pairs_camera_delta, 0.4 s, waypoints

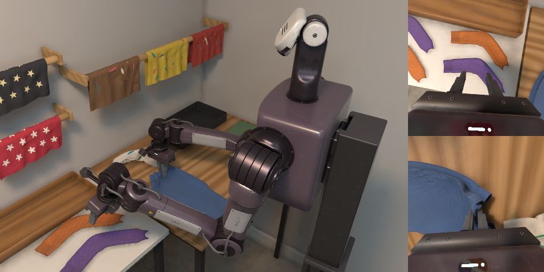R -169 153 1571, 2 86 51, -79 -30 54, 8. L -325 245 1190, -38 63 67, 52 -45 73, 46. Base. Camera 1822, 3 -84 -54

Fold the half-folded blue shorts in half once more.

R: position x=+24 y=-28 z=-41 rotation rx=+3.5 ry=-2.2 rz=+3.5 grip=-3 | L: position x=+1 y=+0 z=-1
